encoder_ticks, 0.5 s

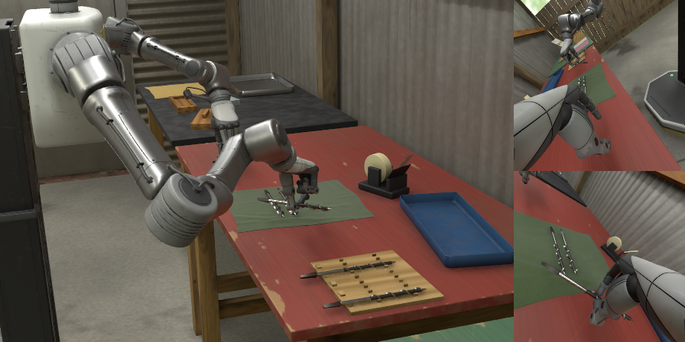R joints 20 54 -44 129 30 -58 29, 535 -190 68, 11 3 -99, 78 62 11, 1, tips 17 36 121, 19 59 123, 7 48 68, -11 46 60. L joints 34 80 -54 129 94 -45 -39, 453 278 78, 0 0 -100, -11 99 0, 26, tips 14 -22 134, 17 -80 135, 7 -47 80, -10 -43 72. Torso joints 751. Base. Camera 49 -1749 680, 23 92 -31, 97 -25 -4
2273,2660,1544,3518,2387,1386,2373,1,17,36,121,19,59,123,7,48,68,-11,46,60,2433,2961,1432,3511,3123,1532,1606,26,14,-22,134,17,-80,135,7,-47,80,-10,-43,72,751,0,0,2048

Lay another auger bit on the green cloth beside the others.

2254,2422,1481,3521,2059,1125,2590,0,19,55,114,23,41,112,7,47,68,-11,46,60,2433,2961,1432,3511,3123,1532,1606,26,14,-22,134,17,-80,135,6,-48,80,-10,-43,72,751,0,0,2048
